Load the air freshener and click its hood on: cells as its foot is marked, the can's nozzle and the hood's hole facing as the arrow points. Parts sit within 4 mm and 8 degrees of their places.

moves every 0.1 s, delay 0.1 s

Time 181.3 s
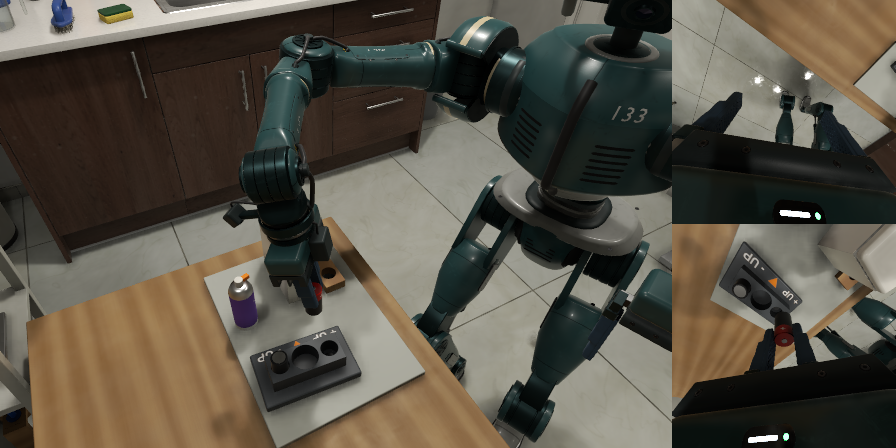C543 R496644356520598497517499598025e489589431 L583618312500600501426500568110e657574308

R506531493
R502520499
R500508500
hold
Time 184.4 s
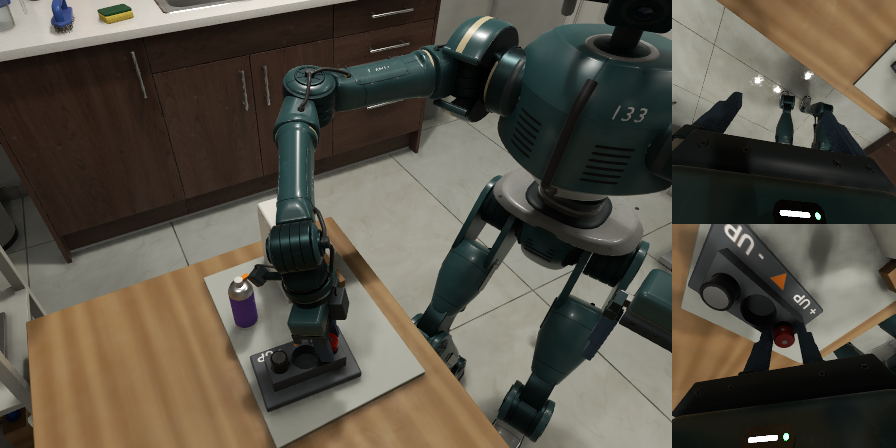C543 R499664353520598496517500598043e489597429 L582618312500600501426500568110e657574308

hold
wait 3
R500494500
R499487500500501501522
R496479502500502501500
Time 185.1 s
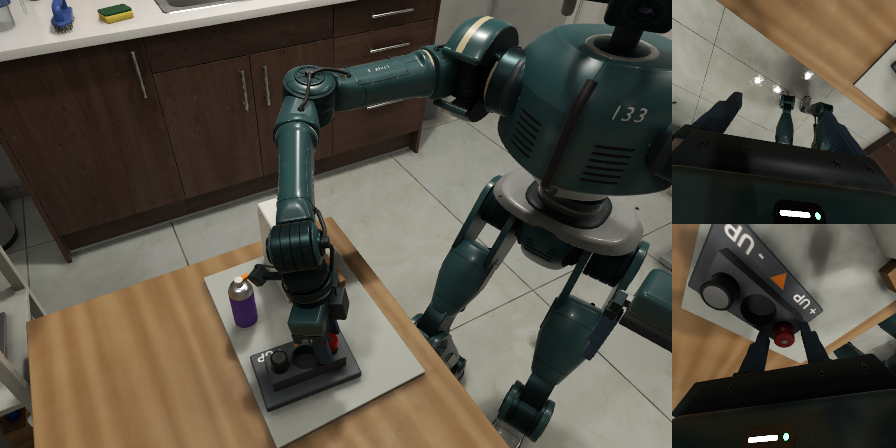C543 R499663353521598496517500598044e489596429 L582618312500600501426500568110e657574308

R491474505501504501500
R480475511501513503500
R469477516501522505500
R463480520502528506500
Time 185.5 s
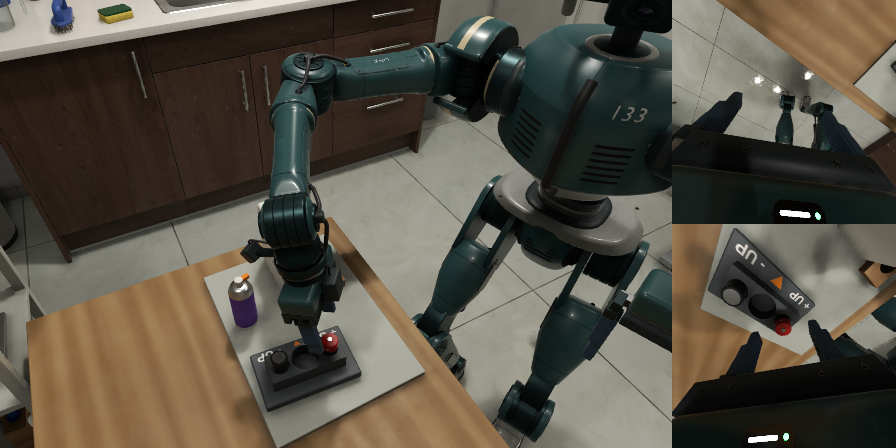C543 R495654355517598495527500596066e488591433 L583618312500600501426500568110e657574308

R460482522504531506500
R460483522505531506500
R461483522505530506500
R464485521504527505500e500487510
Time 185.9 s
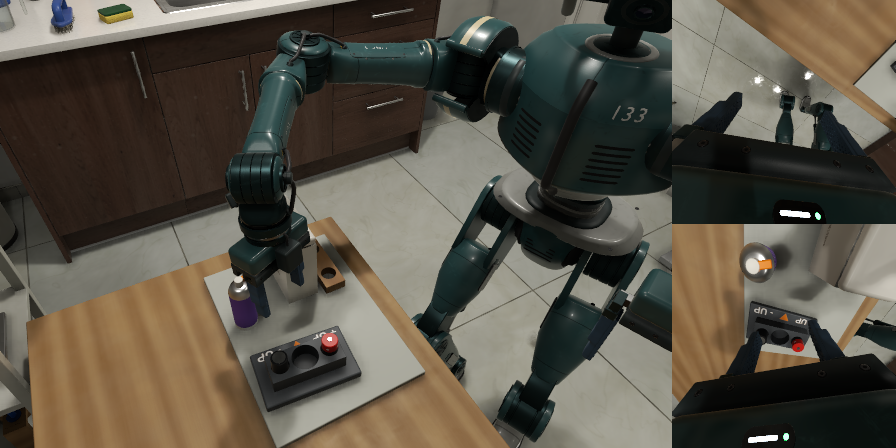C543 R476645365505600496569500572066e486585443 L582618312500600501426500568110e657574308

R467488519504523504500
R476497514503514502500
R485506508502506501500
R492508504
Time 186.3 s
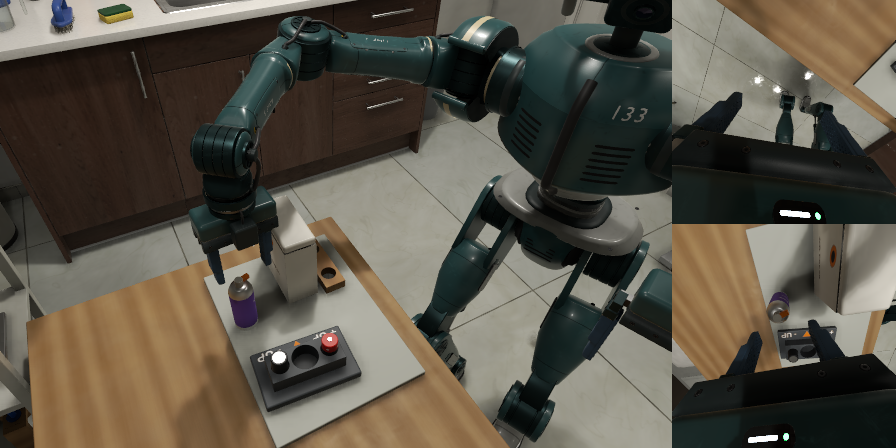C543 R465641372500600500586501551066e486583444 L583618312500600501426500568110e657574308

R498504501
hold
R500501500
hold
